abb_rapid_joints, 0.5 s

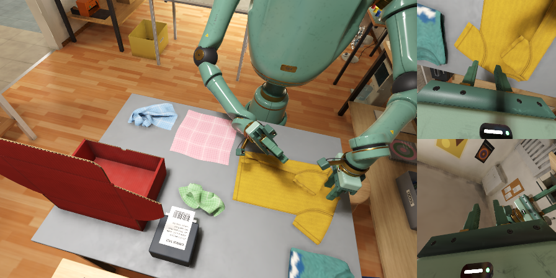R joints 32 19 -66 72 46 45 91, 545 -6 253, 77 56 32, -12 61 -78, 30. L joints 54 22 -60 66 80 -98 -25, 547 188 134, 9 0 -100, -100 1 -9, 36. Torso joints 447. Base. Camera 959 -156 784, -61 -9 -79, -23 97 6
T_ROB_R: MoveAbsJ [32.5,18.6,-65.9,72.4,45.9,44.6,91.4], vmax, fine, tool0;
T_ROB_R: g_MoveTo 30.3;
T_ROB_L: MoveAbsJ [54.3,22.0,-60.3,65.9,79.6,-97.9,-24.6], vmax, fine, tool0;
T_ROB_L: g_MoveTo 36.3;
Set_torso [447.2];
Set_base [0.0,0.0,0.0];

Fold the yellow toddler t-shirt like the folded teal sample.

T_ROB_R: MoveAbsJ [41.8,18.2,-69.9,68.5,47.0,0.6,70.4], vmax, fine, tool0;
Set_base [0.0,-0.2,0.0];
